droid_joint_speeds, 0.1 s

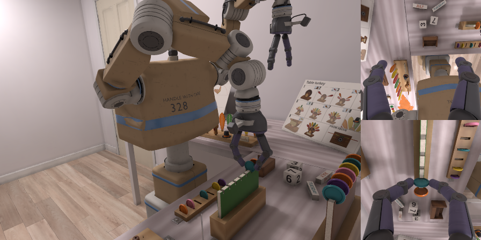R joints 127 7 -123 91 -58 34 -6, 421 -121 143, 0 5 -100, -100 1 0, 27, tips 0 -21 146, 0 22 146. L joints 161 -4 -143 72 -79 81 -133, 371 173 384, 0 0 -100, 0 -100 0, 126, tips 0 75 146, 0 -74 147. Torso joints 435. Base. Camera 718 -642 424, -71 66 -25, 70 71 -8

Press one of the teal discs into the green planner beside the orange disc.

[-0.01, 0.03, 0.00, 0.05, 0.01, -0.04, 0.02, 0.90, 0.000, 0.000, 0.000, 0.000, 0.000, 0.000, 0.00, 0.00, 0.00, 0.00, 0.00, 0.00, 0.00, 0.00, 0.000, 0.000, 0.000, 0.000, 0.000, 0.000, 0.000, 0.000, 0.000, 0.00]
